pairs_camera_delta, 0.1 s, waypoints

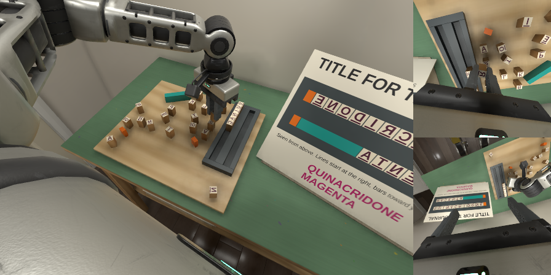R 166 -181 175, 0 60 80, -85 -42 31, 110. L 21 -69 546, 0 60 80, -64 -62 45, 17. Base. Head 32 53. Camera 495, 0 -60 -80

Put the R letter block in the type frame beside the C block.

R: position x=+0 y=+0 z=+0 | L: position x=+37 y=+22 z=-4 rotation rx=+0.0 ry=-13.8 rz=-19.0 grip=-7 | base forward=+0 left=+0 turn_left=+0.0 | head pan=-0.3 tilt=-0.9
